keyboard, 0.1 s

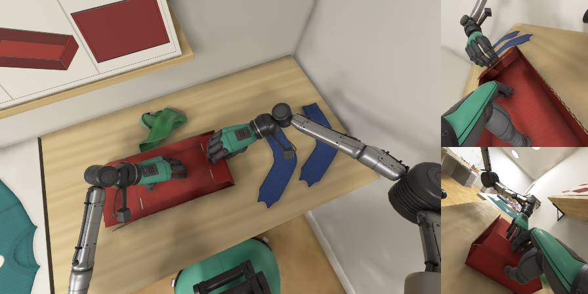R 3 606 213, -43 89 -15, -84 -46 -30, 37, tips 15 20 125, 21 69 125, 4 74 125, -13 75 122, -28 76 109. L -172 661 151, 2 100 3, -93 3 -38, 96, tips 15 11 122, 21 -106 124, 4 -106 125, -13 -107 122, -28 -103 103. Base. Camera 676, 0 93 38, 100 0 0

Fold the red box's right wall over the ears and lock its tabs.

R> z4 L> x9
